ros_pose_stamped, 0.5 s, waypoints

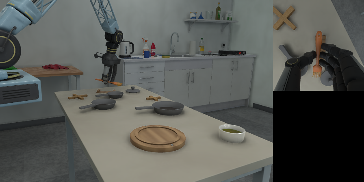R 663 289 85, -8 21 -97, 72 68 8, 7, tips 0 -18 175, 30 15 177, 0 13 177, -30 12 177. Camera -24 -959 336, 58 78 -22, 81 -59 1
pose: {position: {x: 0.6635, y: 0.2889, z: 0.0852}, orientation: {x: -0.389, y: -0.914, z: -0.079, w: 0.080}}
gripper: {position: 0.0073}
thumb: {thumb_x: 0.0000, thumb_y: -0.0175, thumb_z: 0.1755}
index: {index_x: 0.0303, index_y: 0.0150, index_z: 0.1770}
middle: {middle_x: 0.0000, middle_y: 0.0131, middle_z: 0.1774}
ring: {ring_x: -0.0303, ring_y: 0.0123, ring_z: 0.1770}

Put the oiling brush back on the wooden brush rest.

pose: {position: {x: 0.6690, y: 0.3099, z: 0.0408}, orientation: {x: -0.373, y: -0.927, z: -0.033, w: -0.015}}
gripper: {position: 0.0000}
thumb: {thumb_x: 0.0000, thumb_y: 0.0024, thumb_z: 0.1665}
index: {index_x: 0.0303, index_y: 0.0057, index_z: 0.1736}
middle: {middle_x: 0.0000, middle_y: 0.0010, middle_z: 0.1726}
ring: {ring_x: -0.0303, ring_y: 0.0054, ring_z: 0.1750}
